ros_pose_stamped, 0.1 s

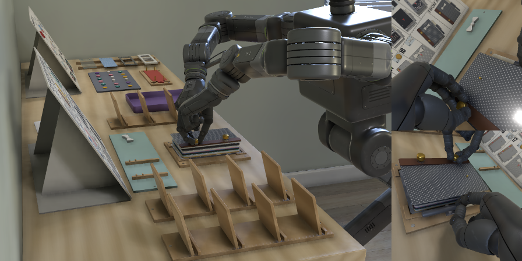R 380 -130 17, -21 24 -95, 69 72 3, 0, tips 32 78 94, 28 109 122, 5 40 64, -10 37 59, -22 38 55. L 450 35 49, 0 0 -100, -90 44 0, 4, tips 21 -37 124, 25 -58 125, 5 -54 124, -10 -43 56, -22 -42 51. Base. Camera 825 1295 531, -27 -90 -33, -96 29 0
right_pose: {position: {x: 0.3798, y: -0.1297, z: 0.0168}, orientation: {x: -0.367, y: -0.916, z: -0.072, w: 0.144}}
right_gripper: {position: 0.0000}
right_thumb: {thumb_x: 0.0325, thumb_y: 0.0783, thumb_z: 0.0942}
right_index: {index_x: 0.0284, index_y: 0.1095, index_z: 0.1216}
right_middle: {middle_x: 0.0054, middle_y: 0.0404, middle_z: 0.0642}
right_ring: {ring_x: -0.0101, ring_y: 0.0375, ring_z: 0.0587}
right_little: {little_x: -0.0222, little_y: 0.0376, little_z: 0.0546}
left_pose: {position: {x: 0.4505, y: 0.0347, z: 0.0493}, orientation: {x: -0.527, y: 0.850, z: 0.000, w: 0.000}}
left_gripper: {position: 0.0037}
left_thumb: {thumb_x: 0.0211, thumb_y: -0.0373, thumb_z: 0.1242}
left_index: {index_x: 0.0249, index_y: -0.0582, index_z: 0.1254}
left_middle: {middle_x: 0.0051, middle_y: -0.0537, middle_z: 0.1239}
left_ring: {ring_x: -0.0101, ring_y: -0.0430, ring_z: 0.0558}
left_little: {little_x: -0.0219, little_y: -0.0416, little_z: 0.0511}
base: {forward: 0.0000, left: 0.0000, turn_left: 0.000}

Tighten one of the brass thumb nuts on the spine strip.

right_pose: {position: {x: 0.3790, y: -0.1308, z: 0.0135}, orientation: {x: -0.369, y: -0.916, z: -0.063, w: 0.147}}
right_thumb: {thumb_x: 0.0325, thumb_y: 0.0782, thumb_z: 0.0942}
right_index: {index_x: 0.0260, index_y: 0.1050, index_z: 0.1230}
right_middle: {middle_x: 0.0054, middle_y: 0.0404, middle_z: 0.0638}
right_ring: {ring_x: -0.0099, ring_y: 0.0373, ring_z: 0.0593}
right_little: {little_x: -0.0218, little_y: 0.0377, little_z: 0.0550}
left_pose: {position: {x: 0.4510, y: 0.0339, z: 0.0496}, orientation: {x: -0.528, y: 0.849, z: 0.000, w: 0.000}}
left_gripper: {position: 0.0058}
left_thumb: {thumb_x: 0.0209, thumb_y: -0.0366, thumb_z: 0.1240}
left_index: {index_x: 0.0257, index_y: -0.0599, index_z: 0.1255}
left_middle: {middle_x: 0.0052, middle_y: -0.0547, middle_z: 0.1239}
left_ring: {ring_x: -0.0101, ring_y: -0.0421, ring_z: 0.0556}
left_little: {little_x: -0.0213, little_y: -0.0409, little_z: 0.0518}
base: {forward: -0.0001, left: -0.0001, turn_left: 0.000}
